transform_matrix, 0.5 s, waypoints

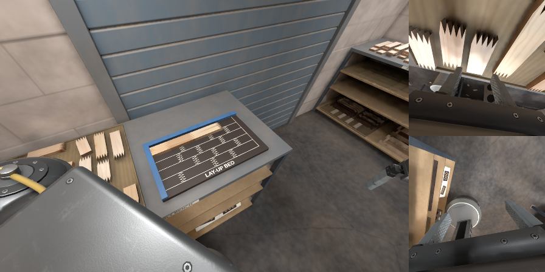R 505 -330 231, 0 0 -100, 0 -100 0, 110. L -50 580 83, -23 -37 -90, 86 -52 0, 58. Base. Head 29 49. Camera 119 38 647, 58 32 -75, 48 -88 0
right matrix: 1.000 0.000 0.000 0.505 0.000 -1.000 0.000 -0.330 0.000 0.000 -1.000 0.231; gripper: 0.110
left matrix: 0.467 0.855 -0.225 -0.050 0.770 -0.518 -0.372 0.580 -0.435 0.000 -0.900 0.083; gripper: 0.058
base: 0.000 0.000 0.000
head: 0.502 0.847

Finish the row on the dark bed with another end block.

right matrix: 1.000 0.000 0.000 0.506 0.000 -1.000 0.000 -0.330 0.000 0.000 -1.000 0.231
left matrix: 0.466 0.856 -0.226 -0.048 0.771 -0.518 -0.371 0.579 -0.435 -0.001 -0.901 0.024; gripper: 0.055
